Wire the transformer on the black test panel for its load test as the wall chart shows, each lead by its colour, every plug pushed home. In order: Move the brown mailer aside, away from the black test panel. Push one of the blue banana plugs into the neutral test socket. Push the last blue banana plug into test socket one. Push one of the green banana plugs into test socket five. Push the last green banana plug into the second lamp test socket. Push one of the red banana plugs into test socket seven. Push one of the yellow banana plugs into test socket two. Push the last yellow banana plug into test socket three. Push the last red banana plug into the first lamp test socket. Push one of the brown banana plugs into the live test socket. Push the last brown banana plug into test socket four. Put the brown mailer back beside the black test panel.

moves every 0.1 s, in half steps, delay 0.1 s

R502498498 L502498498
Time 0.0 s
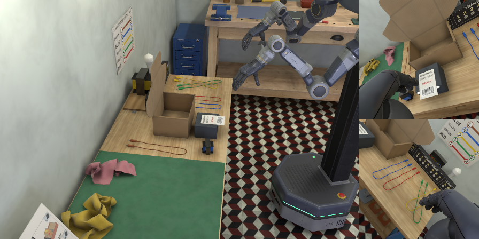C535 R606705716500600500401500486096t515488623i521606624m504606625r487607622l472604602e674704761 L578710619500600500599500514096t515512623i521394624m504394625r487393622l472396602e661710610

R500500510500490504500 L512498488502496500500
R496504526498476510500 L526496470504488500500
R494518534496462516500 L543490453506480502500
R491534536494454520500 L553480441508476502500
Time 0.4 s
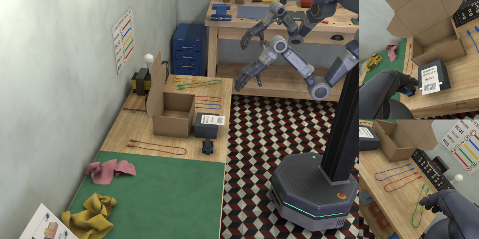C535 R605706720495600498404495473096t515488623i521606624m504606625r487607622l472604602e679706761 L582709615500600502598500520096t515512623i521394624m504394625r487393622l472396602e663711609

R491544536492452520500 L561476431508472502500
R492548532490450520500 L563472427508470502500
R490548532488448520500e516520468 L563472427510470504500
R490550532486448520500e496510482 L563472427510470504500
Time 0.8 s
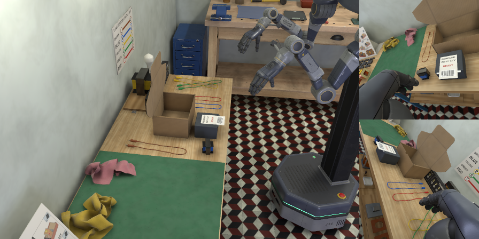C535 R602715727484598487422479442096t515488623i521606624m504606625r487607622l472604602e693712754 L595704600496600508591500541096t515512623i521394624m504394625r487393622l472396602e667714607

R492550532486448516500 L563472425508470504500
R493546536486450514500 L565470425508470504500
R491534536484454512500 L561474431508470504500
R489518536486460510500 L555476439506474504500e494496492
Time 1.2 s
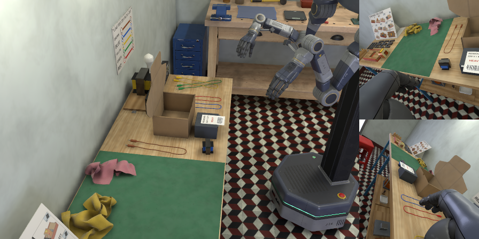C535 R599727735482592466456461419096t515488623i521606624m504606625r487607622l472604602e688710757 L610697583488598514578500563096t515512623i521394624m504394625r487393622l472396602e670715603

R492506528490474506500 L547482447504478504500e488496512
R498500512496490502500 L539490455504482502500e486496524
L526498470502488502500e492496520
Le498498510
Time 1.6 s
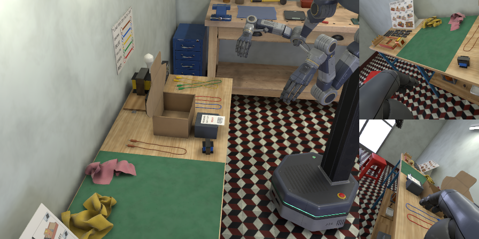C535 R598727738484590459467456417096t515488623i521606624m504606625r487607622l472604602e683707761 L618695574484598515568500573096t515512623i521394624m504394625r487393622l472396602e668714606

L506500496
hold
hold
hold
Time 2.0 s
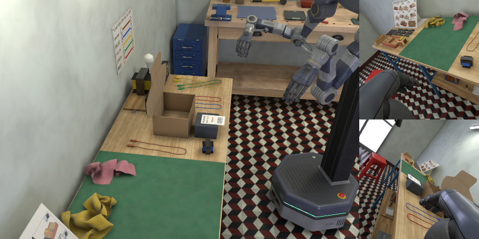C535 R598727738484590459466456417096t515488623i521606624m504606625r487607622l472604602e683707761 L618695573484598514568500573096t515512623i521394624m504394625r487393622l472396602e668714606

hold
R504498496
hold
hold
hold
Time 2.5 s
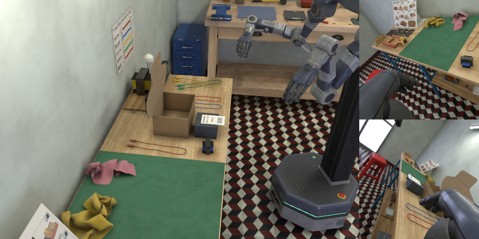C535 R598727738484590460466457417096t515488623i521606624m504606625r487607622l472604602e683707761 L618695573484598514568500573096t515512623i521394624m504394625r487393622l472396602e668714606

B502501501
B508502503
B517505505
L498502496 B525508508
